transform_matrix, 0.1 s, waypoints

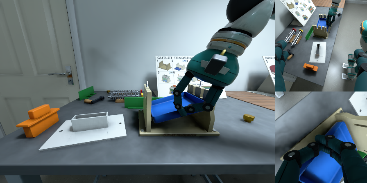R 414 -139 78, 17 32 -93, 55 75 36, 0, tips 0 0 142, 12 -3 142, -12 6 146. L 356 308 373, 26 -81 -53, -97 -22 -13, 126, tips 0 75 145, 12 -74 147, -12 -74 147. Base. Head -4 15. Camera 201 -6 186, 97 -6 -25, -6 -100 0
right matrix: -0.817 0.549 0.174 0.414 0.575 0.753 0.320 -0.139 0.045 0.362 -0.931 0.078; gripper: 0.000; thumb: 0.000 0.000 0.142; index: 0.012 -0.003 0.142; middle: -0.012 0.006 0.146
left matrix: 0.017 -0.967 0.255 0.356 -0.547 -0.223 -0.807 0.308 0.837 -0.126 -0.532 0.373; gripper: 0.126; thumb: 0.000 0.075 0.145; index: 0.012 -0.074 0.147; middle: -0.012 -0.074 0.147
base: 0.000 0.000 0.000
head: -0.062 0.255

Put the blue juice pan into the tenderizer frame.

right matrix: -0.807 0.556 0.199 0.415 0.590 0.747 0.307 -0.140 0.022 0.365 -0.931 0.050; thumb: 0.000 0.027 0.121; index: 0.012 -0.021 0.130; middle: -0.012 -0.023 0.128
left matrix: 0.019 -0.967 0.256 0.356 -0.549 -0.224 -0.805 0.307 0.835 -0.125 -0.535 0.373
